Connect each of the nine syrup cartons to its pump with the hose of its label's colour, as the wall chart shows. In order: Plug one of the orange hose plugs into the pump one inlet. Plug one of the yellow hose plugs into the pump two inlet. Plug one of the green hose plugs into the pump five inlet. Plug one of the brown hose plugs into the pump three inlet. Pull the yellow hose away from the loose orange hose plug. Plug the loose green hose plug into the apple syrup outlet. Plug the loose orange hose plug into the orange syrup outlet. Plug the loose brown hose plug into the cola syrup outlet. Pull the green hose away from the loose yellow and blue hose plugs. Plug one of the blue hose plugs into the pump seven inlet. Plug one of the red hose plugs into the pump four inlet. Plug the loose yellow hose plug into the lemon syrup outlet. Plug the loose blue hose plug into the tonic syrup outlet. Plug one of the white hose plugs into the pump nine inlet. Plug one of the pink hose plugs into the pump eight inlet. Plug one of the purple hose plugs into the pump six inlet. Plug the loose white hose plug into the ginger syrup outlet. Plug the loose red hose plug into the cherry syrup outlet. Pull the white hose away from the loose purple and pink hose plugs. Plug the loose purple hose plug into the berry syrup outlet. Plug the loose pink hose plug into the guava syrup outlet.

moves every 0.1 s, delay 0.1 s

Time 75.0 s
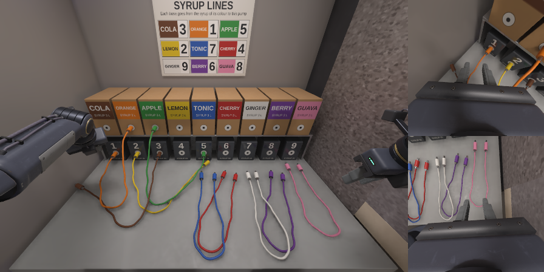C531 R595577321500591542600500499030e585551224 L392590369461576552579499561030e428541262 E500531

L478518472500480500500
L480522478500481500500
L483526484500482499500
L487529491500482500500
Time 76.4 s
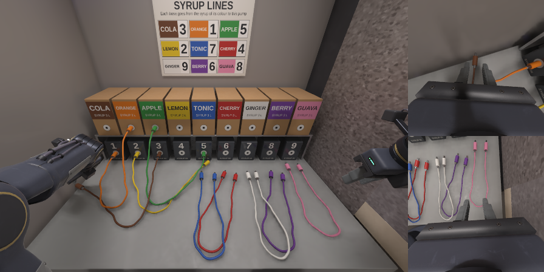C531 R595577321500591542600500499030e585551223 L379611357441576527540499592030e434541270 E500531

L491515503499501500500
L486524505499503500500
L484528506499504500500
L487526505
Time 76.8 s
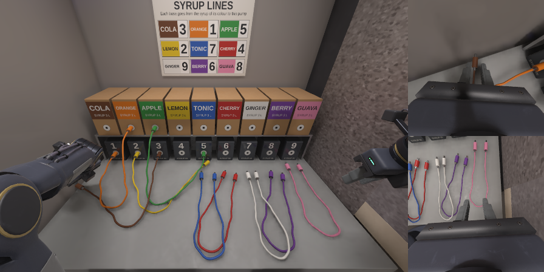C531 R595577321500591542600500499030e585551223 L376615358441576527541499591022e435542275 E500531

L491522503
L495515501
L497510500
L499504500
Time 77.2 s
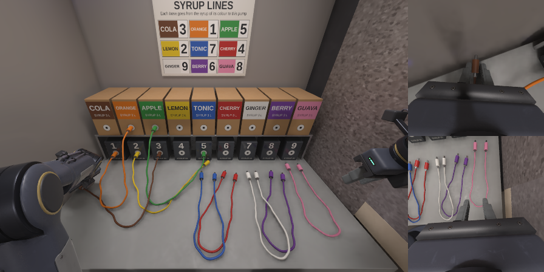C531 R595577321500591542600500499030e586551223 L371626360442577527543500590022e435545282 E500531

hold
hold
L500499499500500500478
hold
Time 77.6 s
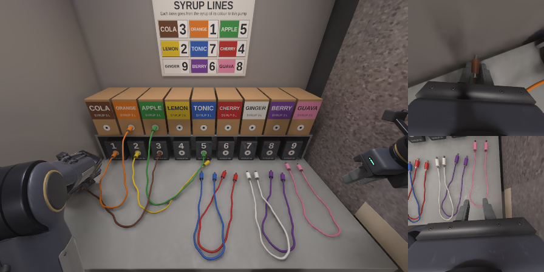C531 R595577321500591542600500499030e585551223 L371628361442577528543500590022e435545283 E500531

hold
hold
hold
hold
L503497498
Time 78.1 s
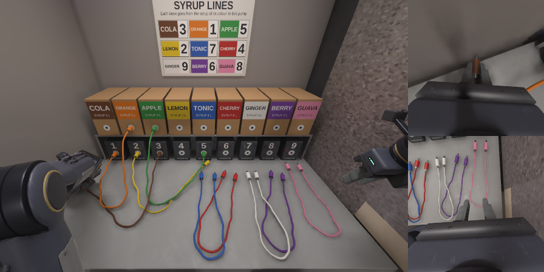C531 R595577321500591542600500499030e585551223 L371627361442577527543500590017e436545283 E500531

L506494496
L512488493
L518482491e504492480
L521476490500502500500e501491474
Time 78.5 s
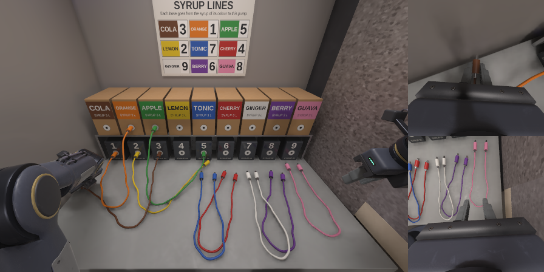C531 R595577321501591542600500499030e586551223 L375624359442577528543500590017e436544280 E500531

L519473493500504500500
L515474501500508500500
L510477509500512500500
L506480515500515500500
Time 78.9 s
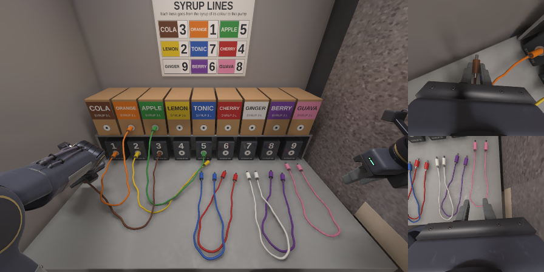C531 R595577321500591542600500499030e585551224 L382615357444577532549500587017e434541269 E500531

L504482518500517500500
L504481519500518500500
L504481519501518500500
L504481519501519500500
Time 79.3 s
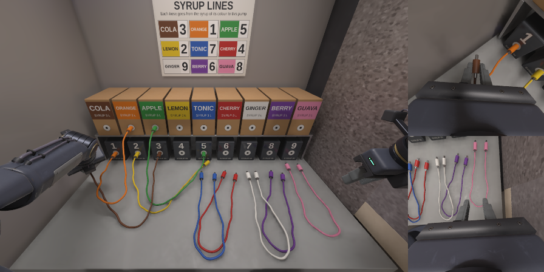C531 R595577321500591542600500499030e585551223 L385606366454577545571500571017e430541266 E500531

L504481519501519500500
L504481519501518500500
L504481518500518500500
L504482517500518500500
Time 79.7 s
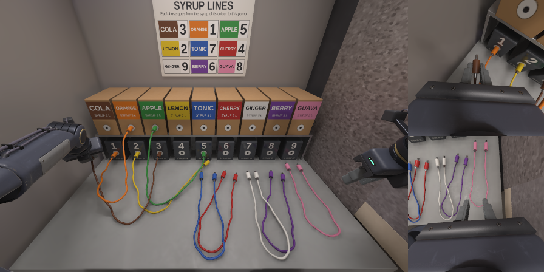C531 R595577321500591542600500499030e586551223 L386598374468576556587500549017e427542266 E500531

L505482518501519500500
L505481518501519500500
L505481517500518500500
L505481518500518500500
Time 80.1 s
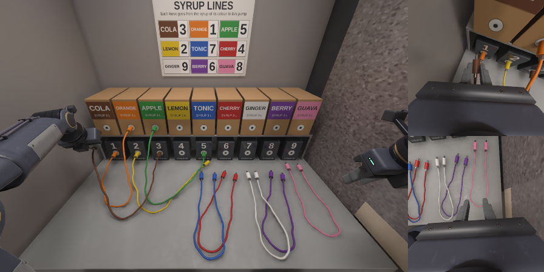C531 R595577321500591542600500499030e586551223 L388590382485576563597499524017e425544271 E500531

L504482518501517500500
L503485518501514500500
L503488517501509500500
L502492514500505501500
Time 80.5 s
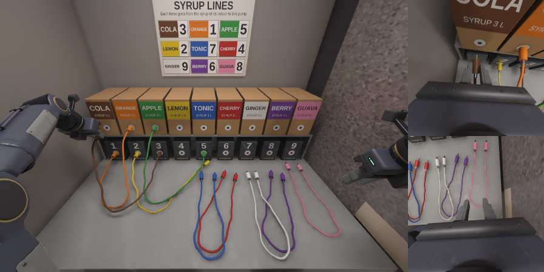C531 R595577321500591542600500499030e586551223 L390584390499576565600499502017e422547279 E500531

L500495509
hold
L500498500
hold
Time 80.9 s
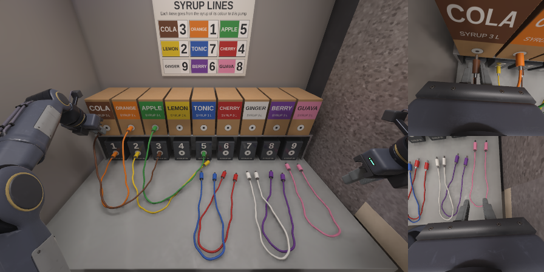C531 R595577321501591542600500499030e586551223 L390582393500576565600500500017e422549285 E500531

hold
L500500500
L500500501
L500500503
L500500505
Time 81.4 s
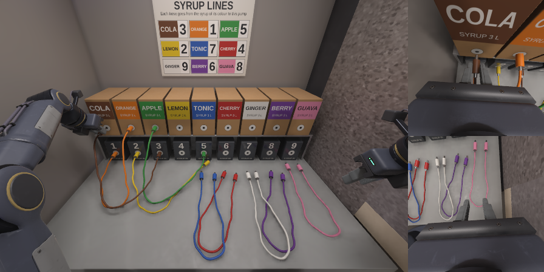C531 R595577321501591542600500499030e586551223 L390582394500576565600500500017e422550285 E500531

L500500505
L500499505
L500499504
L500499505
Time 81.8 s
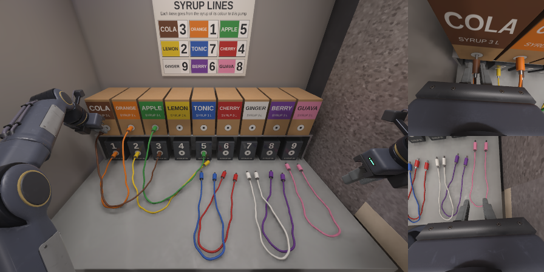C531 R595577321501591542600500499030e586551223 L390582396500576565600500500017e422551288 E500531

L500499506
L500500507
L500500507
L500500508
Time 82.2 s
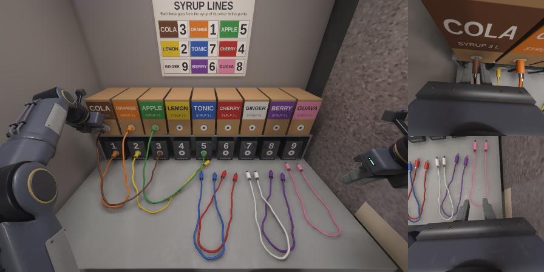C531 R595577321500591542600500499030e585551224 L390582398500576565600500499017e422552290 E500531

L500500510
L500500511
L500500512
L500500512
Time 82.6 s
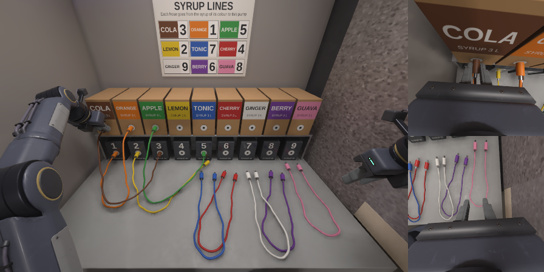C531 R595577321500591542600500499030e585551224 L391582400500577564600500499017e422554293 E500531

L500500514
L500500500501500500500
hold
hold
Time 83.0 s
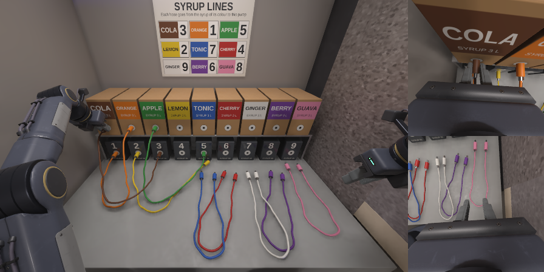C531 R595577321501591542600500499030e586551224 L390582401500577563600500499017e422554294 E500531

hold
hold
hold
L500499499500500500500
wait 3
L500499499500500500513
hold
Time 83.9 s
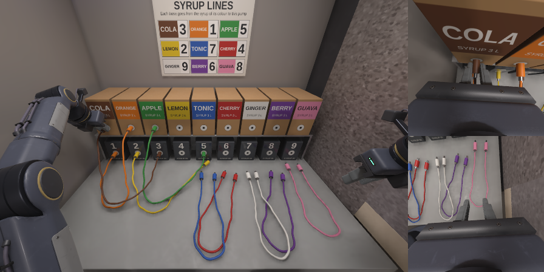C531 R595577321501591542600500499030e586551223 L390582400500577564600500500017e422554293 E500531

hold
hold
hold
hold
L500495495502500500500
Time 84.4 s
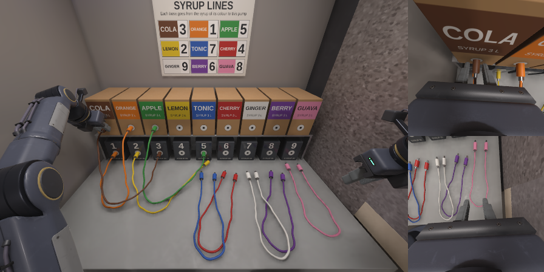C531 R595577321501591542600500499030e586551223 L390582400500577564600500500030e422554293 E500531

L502490491
L510485487500501500500
L521484486498503500497
L536489487496505500500
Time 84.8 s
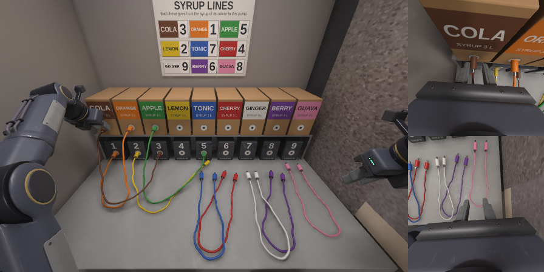C531 R595577321501591542600500499030e586551223 L393578396501577564600500499030e423551289 E500531

L548496488495507500500
L556501489494508500500
L556503488494508501500
L556505487494508501500
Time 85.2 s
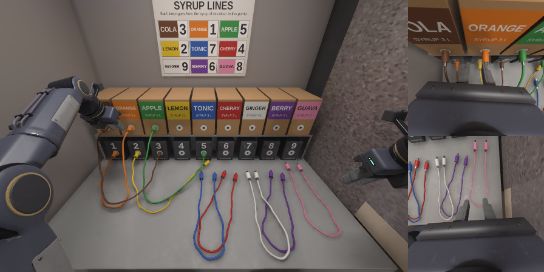C531 R595577321501591542600500499030e585551223 L414577392507581558599500489027e427547284 E500531

L556505486494508501500
L557505486494509501500
L556505487494509501500
L557505487494508501500
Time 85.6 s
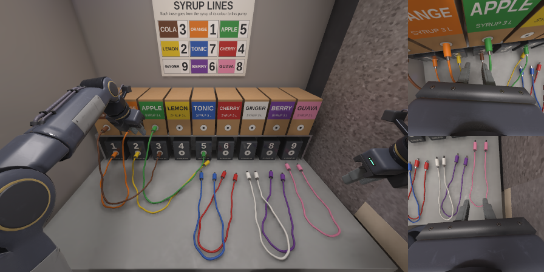C531 R595577321501591542600500499030e585551223 L434579387511585551598501478027e432545280 E500531

L556505486494508502500
L555505486494508502500
L554507487494508502500
L548515489494508502500
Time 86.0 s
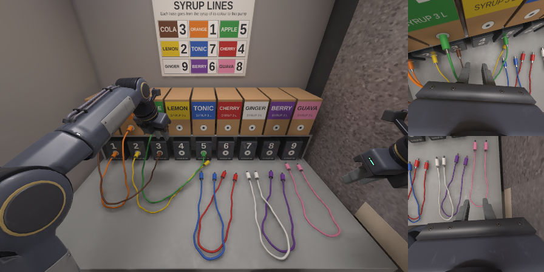C531 R595577321501591542600500499030e585551223 L461582381514590541594501466027e438544281 E500531

L542525491494509502500
L530537495495508502500
L524546497495508502500e513504510
L519549498495508502500
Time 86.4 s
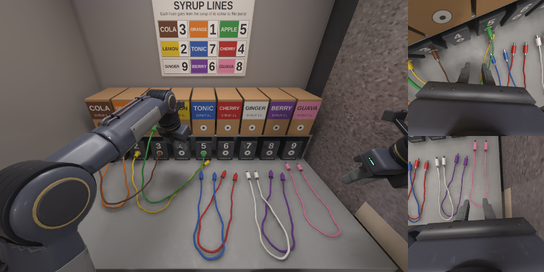C531 R595577321500591542600500499030e585551223 L477595378515594531589501454027e444545285 E500531

L517548498495508503500
L511536498497506502500
L507522498498503501500
L503509498
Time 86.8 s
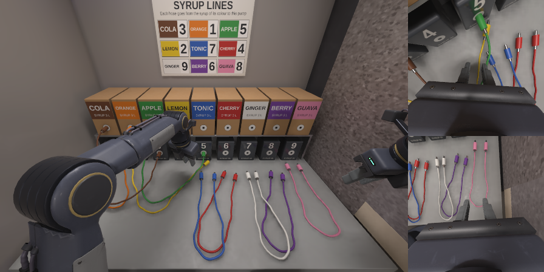C531 R595577321500591542600500499030e585551223 L484612377514596524584501446027e449547289 E500531

L501502499
hold
hold
L500506499500499500492
L502513499499498500500
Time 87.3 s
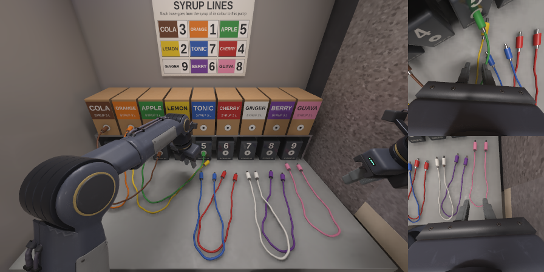C531 R595577321500591542600500499030e585551223 L484614377514596523584501446027e449548290 E500531

L503521499499496500500
L503525499499495500500
L502522500
L501517500
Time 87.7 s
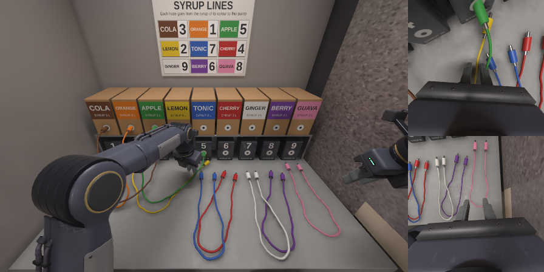C531 R595577321500591542600500499030e585551223 L486623377513597523587500450019e451549292 E500531

L500513500
L500508500
hold
L500500499500500500495
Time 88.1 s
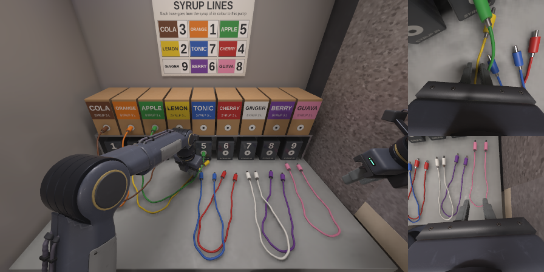C531 R595577321500591542600500499030e585551223 L486628378513597523587500450019e452550294 E500531

hold
L501499498500500500481
hold
hold
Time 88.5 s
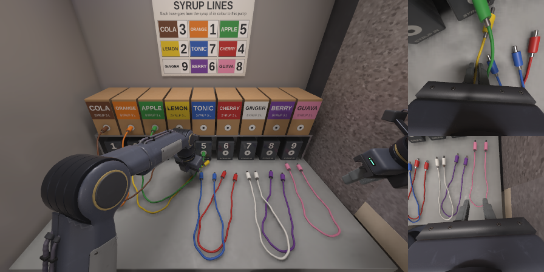C531 R595577321500591542600500499030e585551223 L487628378513597523587500450005e452550294 E500531

hold
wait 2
L497499498
L493499496
L488498493500501500500
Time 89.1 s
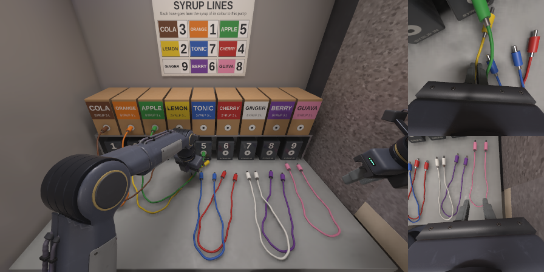C531 R595577321500591542600500499030e585551223 L486628377513597523587500450005e452550294 E500531

L484498490
L480498486500502500500
L477498483500502500500
L476498481500502500500
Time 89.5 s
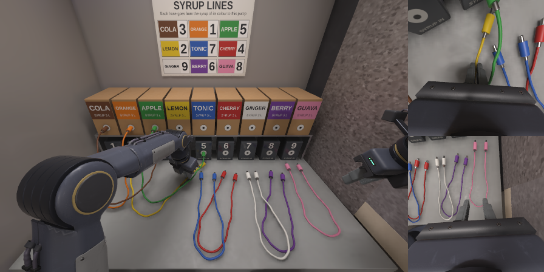C531 R595577321500591542600500499030e585551223 L482628374513597523586500449005e447548290 E500531

L478499480500502500500
L482500481500502500500
L486501483
L489500487499501500500
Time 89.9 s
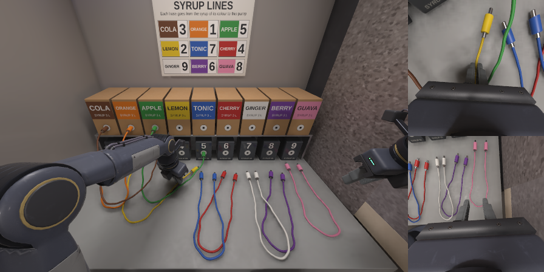C531 R595577321500591542600500499030e585551223 L472628367514596522585500447005e440544283 E500531

L493500492
hold
hold
L499499499
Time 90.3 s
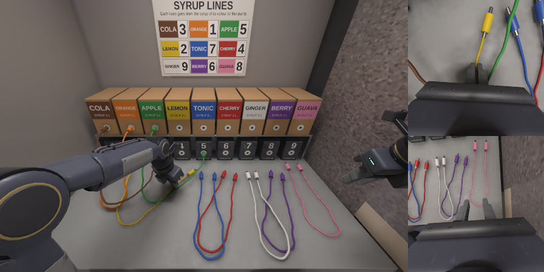C531 R595577321500591542600500499030e585551223 L469628362514597521584500446005e438544280 E500531

hold
L499499499500500500525
hold
L500499499
hold
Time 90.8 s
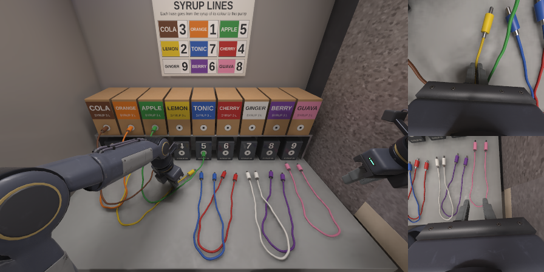C531 R595577321500591542600500499030e585551223 L468628362514597521584500446005e438544280 E500531

hold
hold
hold
hold
R493502502501500500500 L498493498
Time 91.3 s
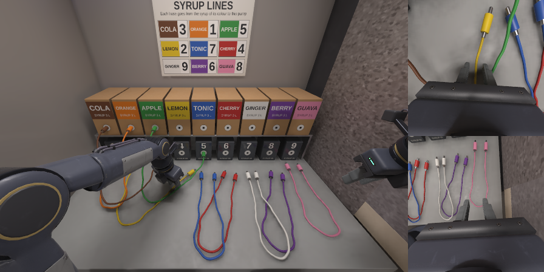C531 R595577321500591542600500499030e585551223 L469628362514597521584500446030e438544280 E500531

R484505506 L497485496
R472509512502501500500 L495473493
R462513517504501500500 L493464490
R456516520504501500500 L487462487501498499500
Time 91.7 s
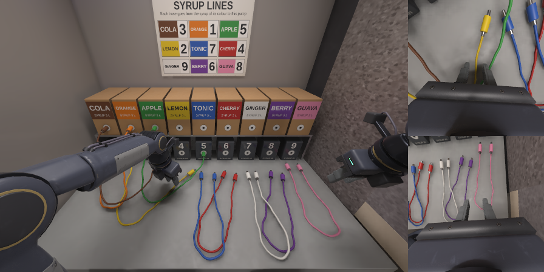C531 R588580324501590544600500499030e585551224 L467622361514597521584500446030e436543277 E500531

R451517522504501500500 L480463483502496499500
R452517522505501500500 L469469480502493499500
R452517522505501500500 L461473477502490499500
R451517522505501500500 L456476474503489498500
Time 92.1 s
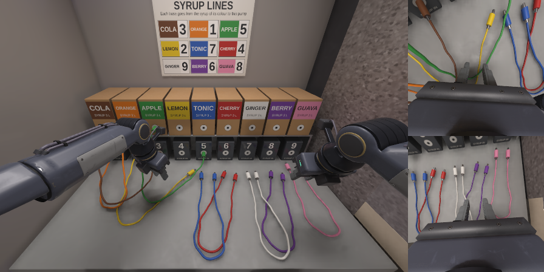C531 R570587334502587549600499497030e584548229 L459607355514596524587500450030e429541266 E500531

R452516522504501500500 L455477473503489498500
R452517522504501500500 L453477473503488499500
R452517523505501500500 L454477474503488499500
R453517522505501500500 L455477474503488499500
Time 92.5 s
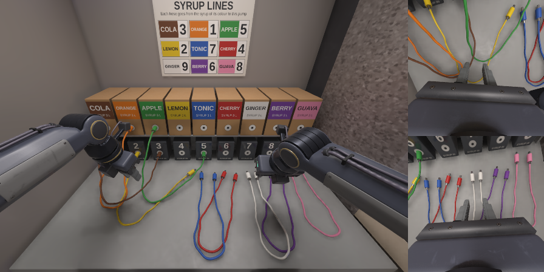C531 R547596345504584554600499495030e581545241 L438596343511594532595499468030e418543249 E500531

R452518523505501500500 L453476473503488500500
R452517523505501500500 L454477473503488500500e483513470
R453517522505501501500 L455477474503489500500
R455516521504501500500 L457478475503489500500
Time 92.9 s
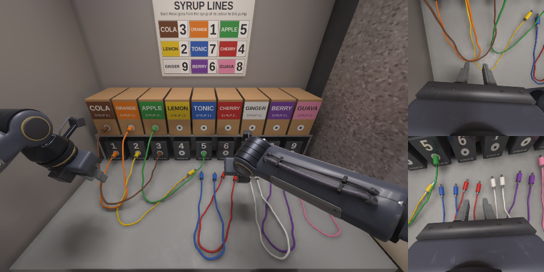C531 R527604355505580560600499493030e573542258 L418586332507592538599499485030e410548235 E500531

R458515520504500500500 L459479476503489500500
R470510515504500500500 L470484482502492500500
R481507509 L481489488502495500500
R492503504 L492494494
